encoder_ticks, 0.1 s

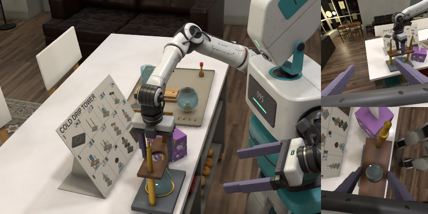R joints 121 0 -124 69 -48 84 173, 486 -35 164, -8 -15 -99, -88 48 0, 79. L joints 13 52 55 135 -76 99 4, 356 318 349, 74 -52 -42, -58 -82 0, 128. Torso joints 392. Base. Camera 707 1114 1055, -17 -84 -52, -97 23 -4
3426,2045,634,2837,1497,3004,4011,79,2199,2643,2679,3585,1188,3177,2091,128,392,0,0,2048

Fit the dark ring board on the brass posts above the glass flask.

3424,2044,632,2837,1496,3002,4011,96,2199,2642,2679,3585,1188,3177,2090,128,392,0,0,2048
